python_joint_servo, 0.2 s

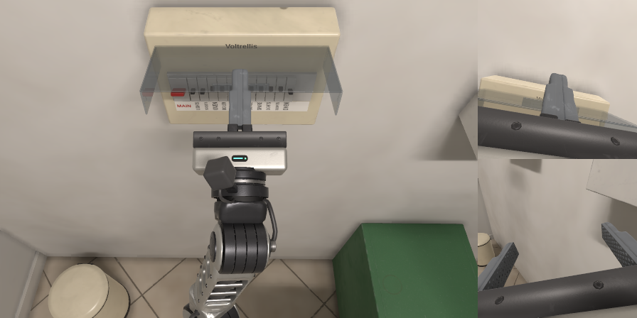R joints 36 80 18 109 -57 65 -33, 393 -310 1228, 68 72 -15, 72 -61 34, 110. L joints 125 28 -34 63 -146 64 15, 493 300 1579, 93 1 37, 1 -100 0, 0. Torso joints 300. Camera 172 294 1902, 53 2 -85, 1 -100 -1
right.servo_j([0.630, 1.391, 0.307, 1.899, -0.986, 1.128, -0.569])
right.gripper.move(0.110)
left.servo_j([2.183, 0.490, -0.591, 1.107, -2.547, 1.114, 0.262])
left.gripper.move(0.000)
torso.move(0.300)

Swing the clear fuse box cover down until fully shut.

right.servo_j([0.631, 1.392, 0.305, 1.899, -0.984, 1.127, -0.570])
left.servo_j([2.180, 0.456, -0.603, 1.012, -2.555, 1.033, 0.237])
